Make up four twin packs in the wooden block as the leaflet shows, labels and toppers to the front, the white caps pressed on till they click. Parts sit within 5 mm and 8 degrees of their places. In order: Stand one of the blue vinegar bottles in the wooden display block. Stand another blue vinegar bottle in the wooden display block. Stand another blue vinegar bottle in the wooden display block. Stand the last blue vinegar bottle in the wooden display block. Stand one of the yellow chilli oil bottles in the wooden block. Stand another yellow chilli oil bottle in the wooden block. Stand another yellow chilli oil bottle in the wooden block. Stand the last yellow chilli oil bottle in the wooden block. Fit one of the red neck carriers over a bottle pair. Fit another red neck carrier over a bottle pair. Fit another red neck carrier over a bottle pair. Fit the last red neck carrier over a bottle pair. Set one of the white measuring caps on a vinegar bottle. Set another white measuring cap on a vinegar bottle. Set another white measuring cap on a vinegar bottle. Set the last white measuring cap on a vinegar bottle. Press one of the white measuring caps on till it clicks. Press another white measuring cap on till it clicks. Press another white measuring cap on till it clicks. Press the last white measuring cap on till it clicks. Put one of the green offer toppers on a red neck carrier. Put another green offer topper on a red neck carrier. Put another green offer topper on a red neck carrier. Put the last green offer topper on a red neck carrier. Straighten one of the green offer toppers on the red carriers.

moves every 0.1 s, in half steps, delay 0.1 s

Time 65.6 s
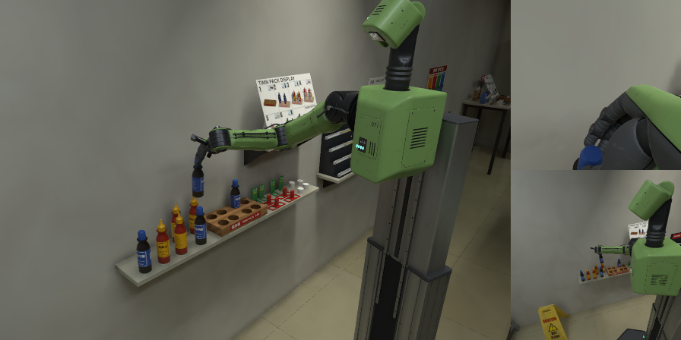C521 R446624595456586527505472596019t515528624i524563626m506562625r490542556e528601597

R484504573499528490500
R494516572497532494500
R505530557494532497500
R511540542492534503500t500515495r500501500
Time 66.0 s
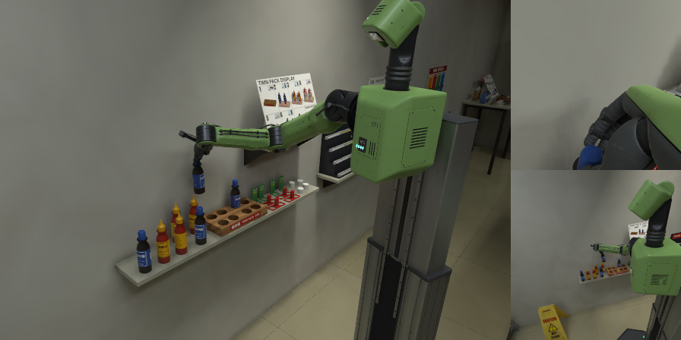C521 R443627608468589532523475594019t515528624i524563626m506562625r490542556e523601593

R514544532489534505500
R515548526491534505500
R515552524492534503500
R519564524491534505500
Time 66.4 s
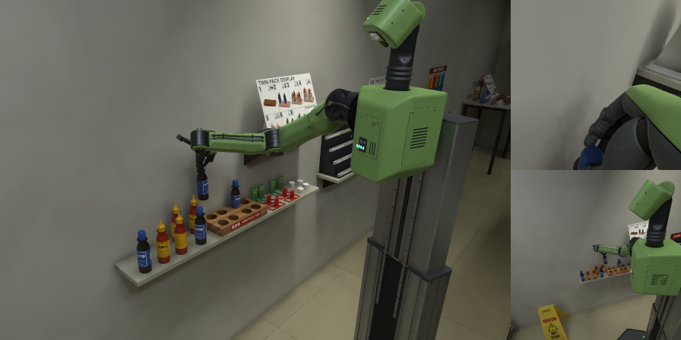C521 R446637615473591533546482587019t514528624i524563626m506562625r490543556e520603589

R521574527493534505500
R527576529496530504500
R527570529498522502500t503515496i498491497
R521558525500512502500
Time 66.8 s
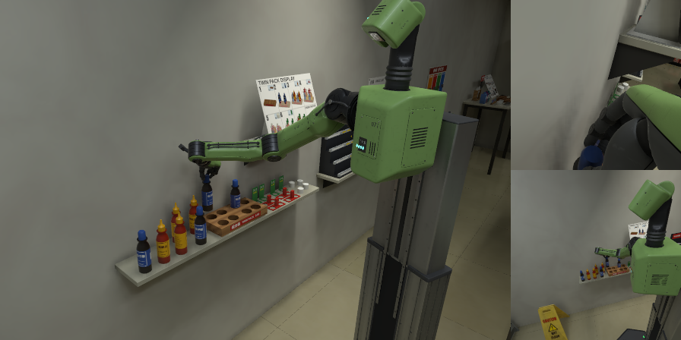C521 R451653621479592534565487575019t514528624i524563626m506562625r490543556e518606584

R514540516
R509520507
hold
hold
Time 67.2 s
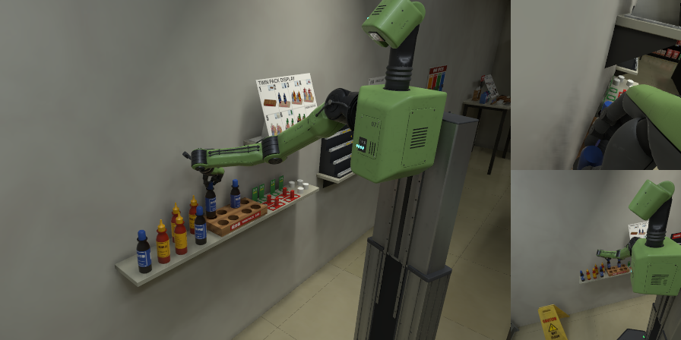C521 R453660625479591535567488573019t514528624i523563626m506562625r490543556e519608582

hold
hold
hold
R500496498
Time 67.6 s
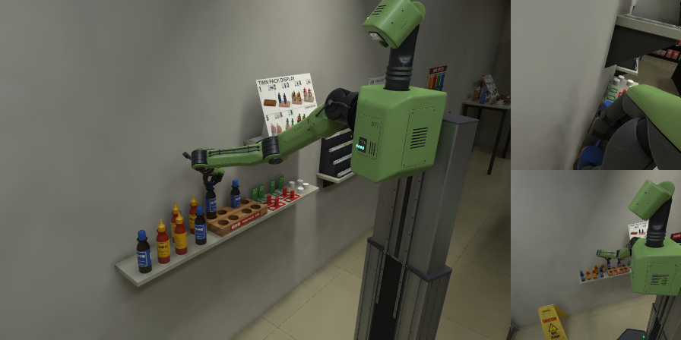C521 R453660624479591535567488573019t514528624i523563626m506562625r490543556e519608582

hold
hold
hold
R504508498
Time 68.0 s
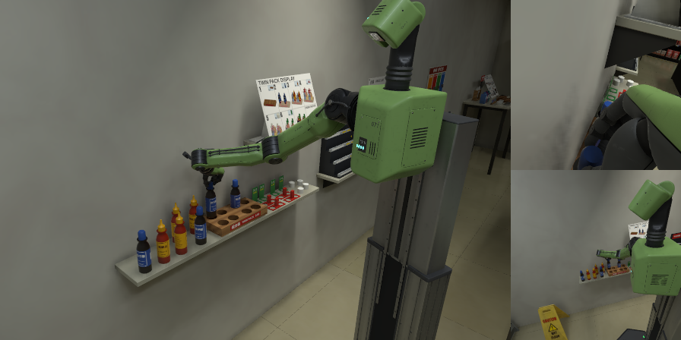C521 R453660624479591535567488573019t514528624i523563626m506562625r490543556e519608582

R506518497
R506528501498498500500
R502528504496498500500
R499530506496498500500
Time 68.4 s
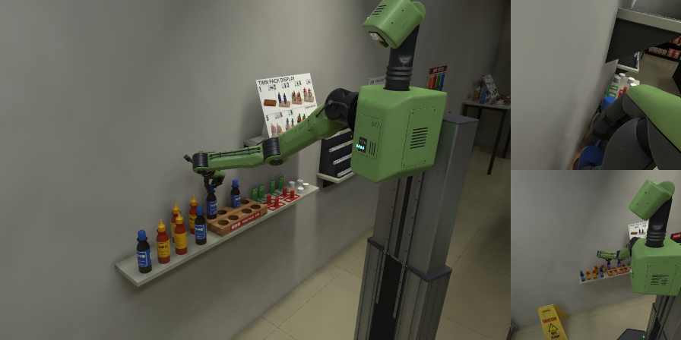C521 R454664625479592534567488574019t514528624i523563626m506562625r490543556e520609582

R500526504496498502500
R500516502
hold
R500498498
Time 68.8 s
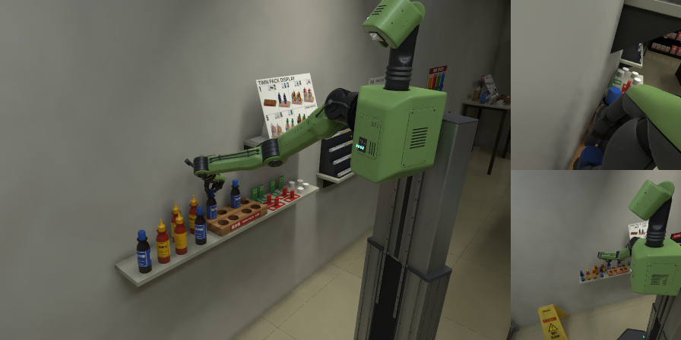C521 R454669625478592531566490574019t515528624i523563626m506562625r490543556e519610580

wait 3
R500500500t501508499i499495499m500497499
R500502500t499500500i500499500m500499500
Rt500499500i500502500m500502500
Rt500498500i500503500m500503500
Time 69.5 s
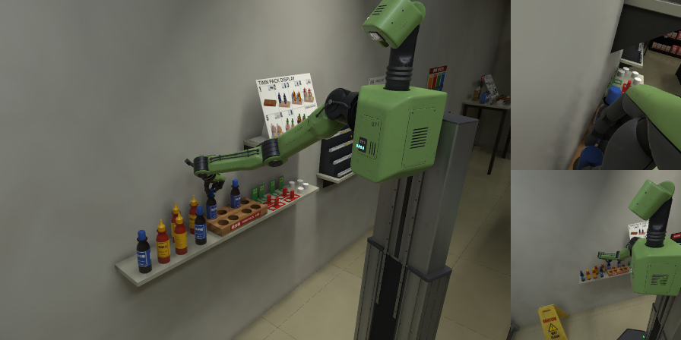C521 R454669625478592531566491575021t515527625i523563626m506562625r490543556e519610580

Rt500497500i500504500m500504500
R502498498t500492500i500510500m500509500r500499502
R507482489504500496500i500510499m500510500r500498506
R511466475505500495500r500497507
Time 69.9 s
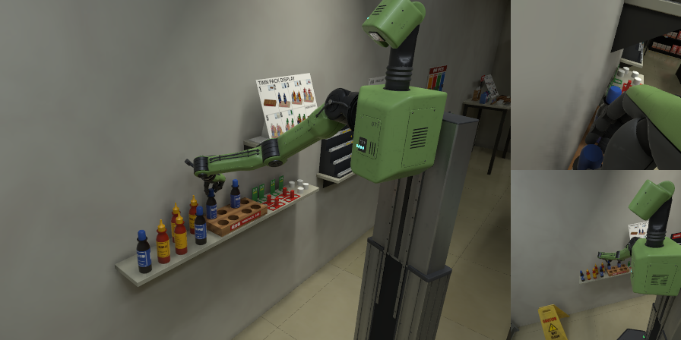C521 R454669625478592531566490575029t514524624i524568626m506567625r490543556e519610580

R501462456499496492500r500498506
R485468436491488489500r500499504
R476482427484482486500t501500500r500500503
R472494426480478484500i500499500
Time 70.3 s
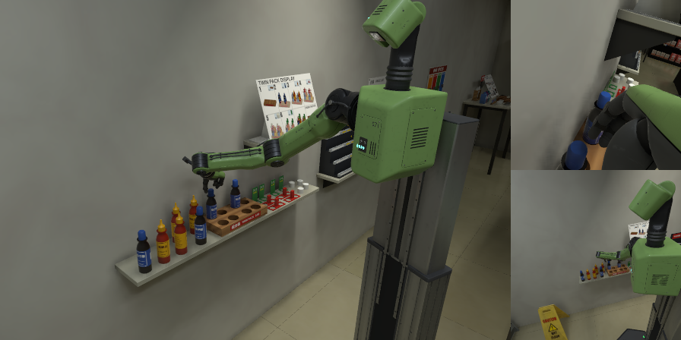C521 R454663617482594530562487577042t514518624i523576625m506575625r490540564e520611580

R474500431478476481500
R475500435478476479500
R477502439478474481500
R479506441480474482500
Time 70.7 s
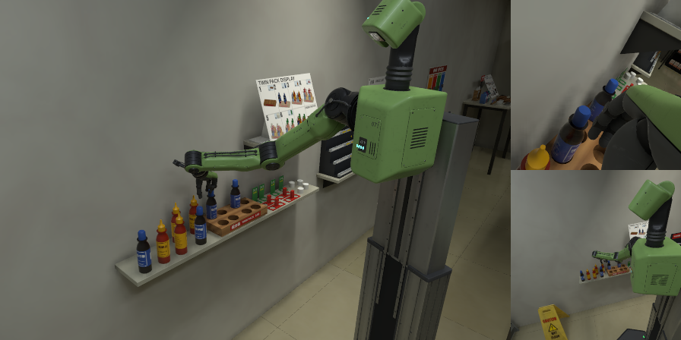C521 R449662601491599513547492588042t515518624i523575625m506575625r490540566e515612574

R482512448482474484500
R486516460485476486500
R493520473489480491500
R496518483493484493500
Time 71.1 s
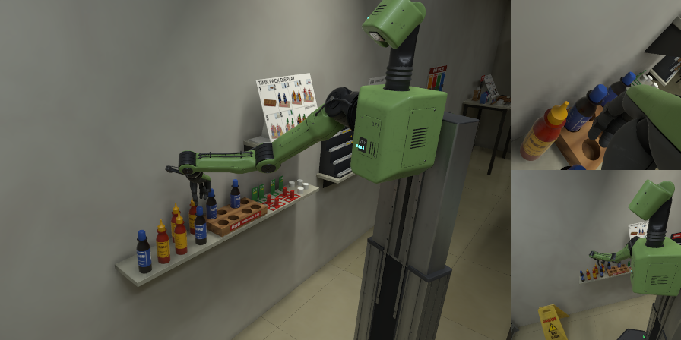C521 R446664590502600500530500595042t515518624i523575625m506575625r490540566e512612568

R499512492
hold
hold
hold
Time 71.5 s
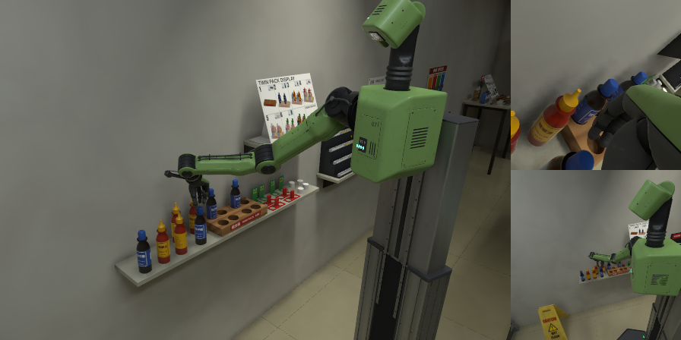C521 R446667588506600497523502597042t515518624i523575625m506575625r490540566e512612567

R500518500t500505500i500496500m500495500
R502534500498498502500
R502536500t500505500i500496500m500495500
R502524500t500504500i500496500m500495500
R500512498t500504500i500496500m500495500
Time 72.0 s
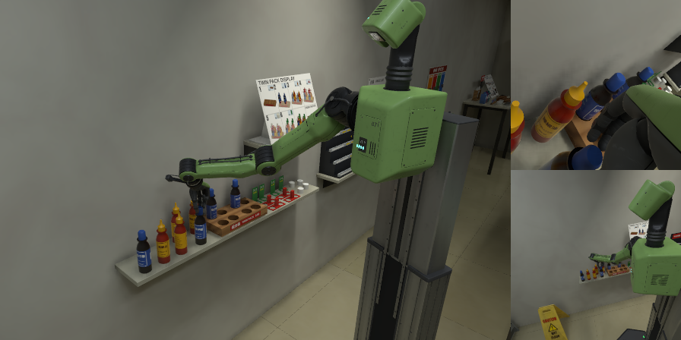C521 R446672588505600496522503597033t515523624i523571625m506570625r490540566e512613566

R500504498500500500500t500504500i500496500m501495500
Rt500504500i500496500m501495500
Rt500504500i500496500m500495500
Rt500505500i500496500m500499500
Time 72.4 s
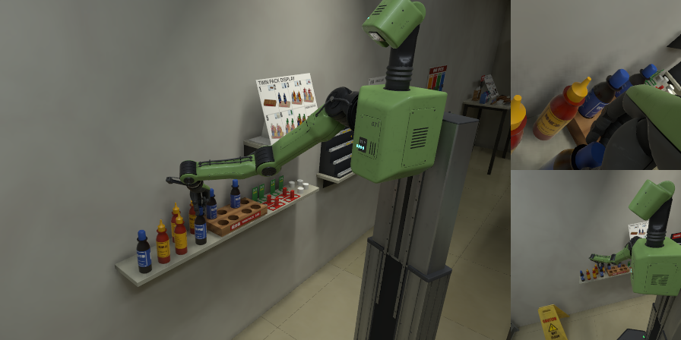C521 R446674588505600495522503597024t515527624i523566625m507565625r490540566e512613565

Rt499500500i500496500m500501500
Rt500505499i500499500m500497499
R500500500t501510497i499496499m500493498r500500498
Rt501513496m499492497r500500497
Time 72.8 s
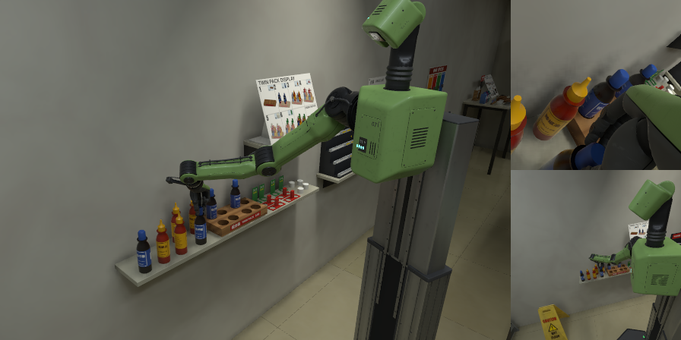C521 R446674588505600495522503597022t515527625i524564626m507564626r490540566e512613565

R500498500t501512497
R497488494500498500500t501512497i499494498m500492497r500500497
R496478485500494500500t501512497r500500497
R495474475500486500500
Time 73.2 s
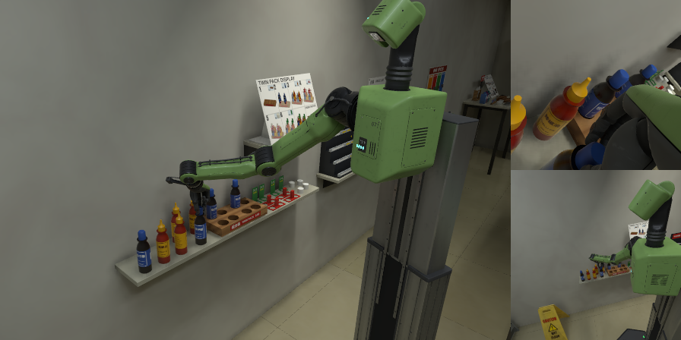C521 R446673588505600495522503598020t515529624i523565626m506563625r490540563e512614565

R496478469500478502500t501513496r500500497
R496478465498470500500t501515496i499493498m499492497
R496478463498466500500t501517496m499491497r500501497
R496474461498466498500
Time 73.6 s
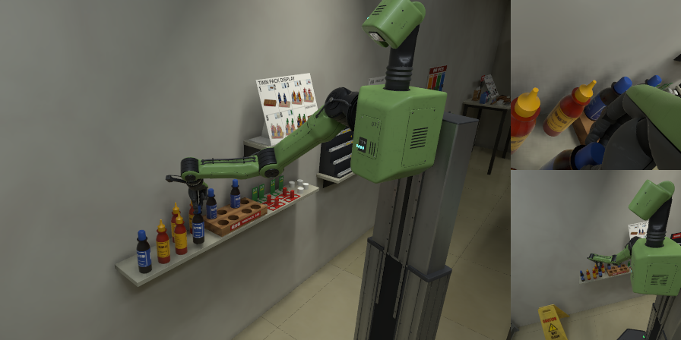C521 R445668582505600496507504600020t515529624i523564625m507563626r490540559e515616566

R499472460498466498500i499492498r500501498
R501468458498466496500t501516495r500501498
R501468456498466496500
R501468456499468494500
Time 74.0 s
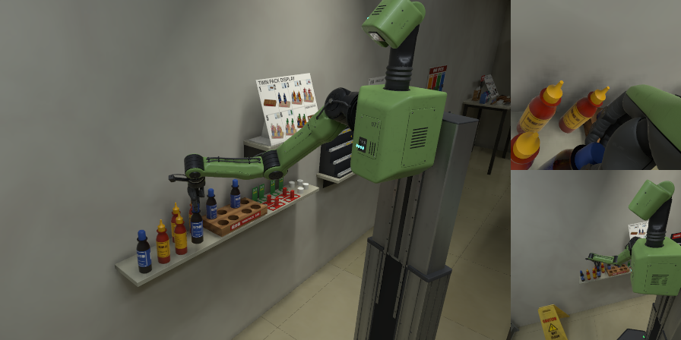C521 R445663574508600497482505598019t515529625i523564625m506563626r490542557e518618568

R503468456497470492500
R502472462497476490500
R501478472499482492500
R500488484498490496500
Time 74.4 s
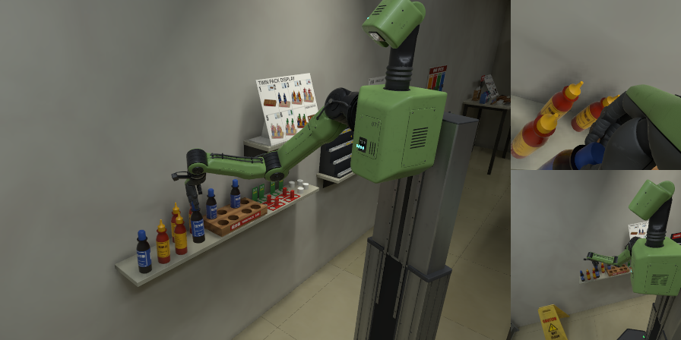C521 R446657565514599498462507592019t515529625i524564625m506563626r490542556e518619566

R501496494
hold
hold
hold
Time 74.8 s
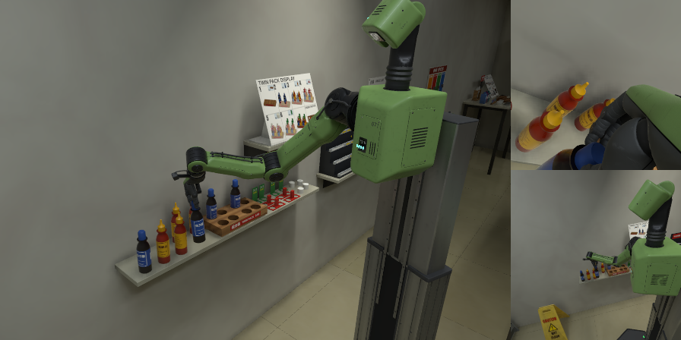C521 R446655564516599498458509590019t515529625i524564625m506563626r490542556e518619565

hold
B499500496
B496500484
B492500466
R504496504 B489501448
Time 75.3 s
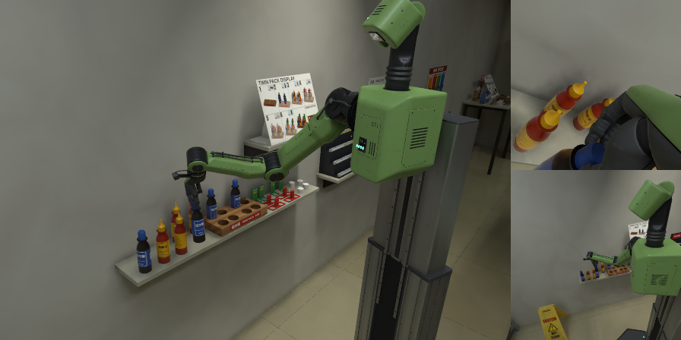C521 R447656566516599498460509591019t515529625i524564625m506563626r490542556e519619567

R506496506 B486501436
B484501431
B484501432
R502498496500500500500 B485501437
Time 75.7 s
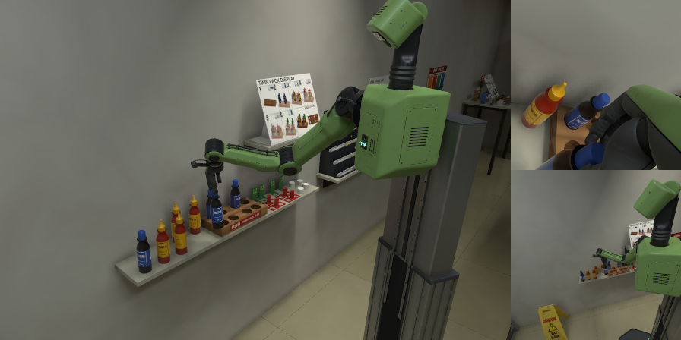C521 R464656594516599495475508597019t515529625i524564625m506563626r490542556e536619583

B488501447
B491500463
R498498498 B496500481
R495498497
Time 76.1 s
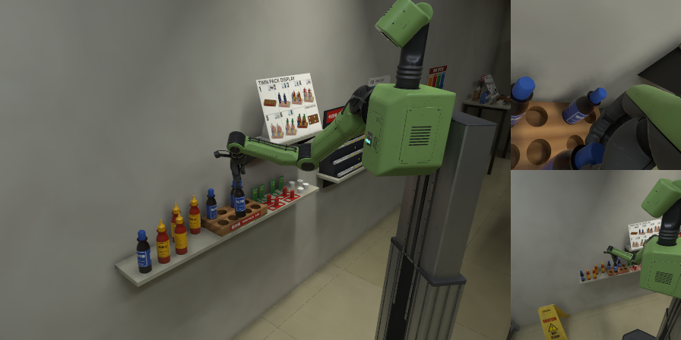C521 R485655617515599493491509599019t515529625i524564625m506563626r490542556e554619594

R495498495
hold
hold
hold
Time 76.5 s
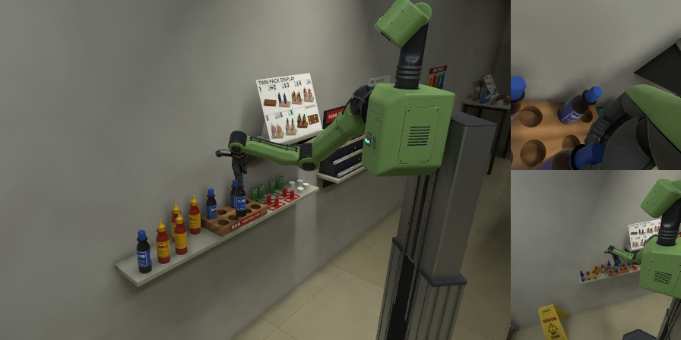C521 R485656617515599493492509599019t515529625i524564625m506563626r490542556e554619595

hold
hold
R491500498501494506500
R484500500505486511500
